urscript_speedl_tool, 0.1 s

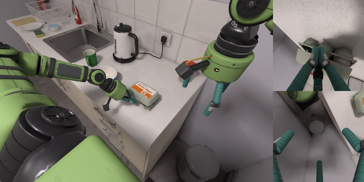R 185 282 235, 0 100 0, -74 0 68, 102. L -15 531 410, 65 76 4, -72 60 36, 2. Camera 579, 0 74 67, 100 0 0

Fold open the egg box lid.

speedl(in_tool([0.000, 0.000, 0.000, 0.00, 0.00, 0.00]), a=5) # right
rq_move(0) # right
speedl(in_tool([-0.054, -0.065, -0.064, -0.07, 0.05, -0.11]), a=5) # left
rq_move(255) # left
